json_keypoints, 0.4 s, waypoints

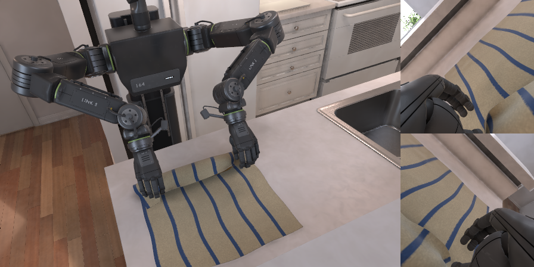R 598 -130 56, 0 0 -100, 100 -1 0, 25, tips 13 20 104, 18 58 105, 3 59 105, -10 59 102, -23 60 92. L 601 116 55, 0 0 -100, -100 1 0, 26, tips 12 -20 104, 18 -59 105, 3 -59 105, -11 -59 102, -24 -61 92. Base. Camera 1167 -177 643, -76 24 -60, 36 93 -8
{"right": {"points": [597.4, -130.4, 175.7, 574.8, -129.9, 55.7, 620.2, -130.4, 55.7], "thumb": [13.2, 20.2, 104.3], "index": [17.9, 58.0, 104.9], "middle": [3.1, 58.5, 105.2], "ring": [-10.4, 58.7, 102.1], "little": [-23.4, 60.2, 91.7]}, "left": {"points": [600.8, 115.9, 175.0, 577.7, 115.9, 55.1, 623.5, 115.4, 55.0], "thumb": [12.4, -20.2, 104.3], "index": [17.6, -58.7, 105.0], "middle": [3.4, -58.5, 105.0], "ring": [-10.6, -58.8, 102.3], "little": [-23.5, -60.6, 92.0]}, "base": [0.0, 0.0, 0.000]}

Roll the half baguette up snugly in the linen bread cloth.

{"right": {"points": [558.5, -125.1, 208.9, 537.9, -105.8, 88.5, 597.7, -106.2, 93.1], "thumb": [12.9, 13.2, 104.4], "index": [17.9, 64.9, 105.0], "middle": [3.0, 64.7, 105.3], "ring": [-10.4, 65.1, 102.2], "little": [-23.5, 67.1, 91.8]}, "left": {"points": [561.8, 112.2, 208.2, 540.1, 93.2, 87.9, 599.5, 92.3, 92.1], "thumb": [12.3, -13.8, 104.3], "index": [17.6, -64.9, 105.1], "middle": [3.4, -64.9, 105.0], "ring": [-10.6, -65.8, 102.4], "little": [-23.6, -67.4, 92.2]}, "base": [0.1, 0.0, 0.000]}
